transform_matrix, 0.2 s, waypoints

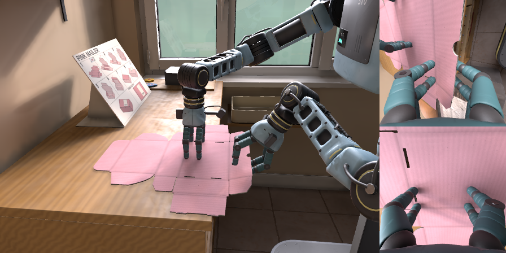R 492 -52 756, 0 0 -100, 1 100 0, 90, tips 18 -53 131, 19 52 131, -19 52 131, -19 -53 131. L 350 44 765, 57 0 -82, -82 1 -57, 31, tips 19 25 132, 19 -22 131, -19 -22 131, -19 25 131. Base. Camera 397 731 1181, 13 -90 -41, -99 -12 -3
right matrix: -1.000 0.012 0.003 0.492 0.012 1.000 0.000 -0.052 -0.003 0.000 -1.000 0.756; gripper: 0.090; thumb: 0.018 -0.053 0.131; index: 0.019 0.052 0.131; middle: -0.019 0.052 0.131; ring: -0.019 -0.053 0.131
left matrix: -0.007 -0.822 0.569 0.350 -1.000 0.006 -0.004 0.044 0.000 -0.569 -0.822 0.765; gripper: 0.031; thumb: 0.019 0.025 0.132; index: 0.019 -0.022 0.131; middle: -0.019 -0.022 0.131; ring: -0.019 0.025 0.131
base: 0.000 0.000 0.000

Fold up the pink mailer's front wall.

right matrix: -1.000 0.011 0.001 0.491 0.011 1.000 0.001 -0.054 -0.001 0.001 -1.000 0.746; gripper: 0.092; index: 0.019 0.055 0.131; middle: -0.019 0.055 0.130
left matrix: -0.007 -0.807 0.590 0.376 -1.000 0.004 -0.006 0.043 0.002 -0.590 -0.807 0.797; gripper: 0.028; thumb: 0.019 0.022 0.131; index: 0.019 -0.023 0.132; middle: -0.019 -0.023 0.132; ring: -0.019 0.023 0.132
